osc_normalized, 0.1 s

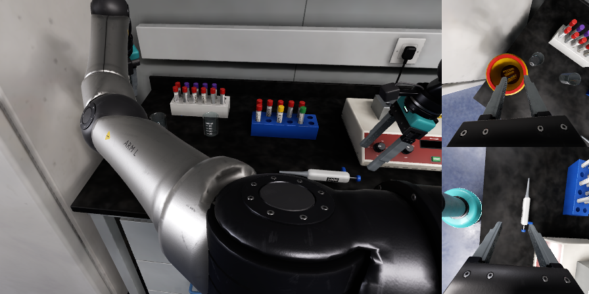R 421 -62 947, 13 32 -94, 99 0 13, 59. L 520 536 1015, 30 22 -93, 66 -75 3, 36. Camera -85 204 1347, 77 11 -63, 13 -99 -2

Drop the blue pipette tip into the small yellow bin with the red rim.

[0.000, 0.000, 0.000, 0.000, 0.000, 0.000, -0.47, -0.008, -0.053, 0.004, -0.020, 0.010, 0.009, -0.26]
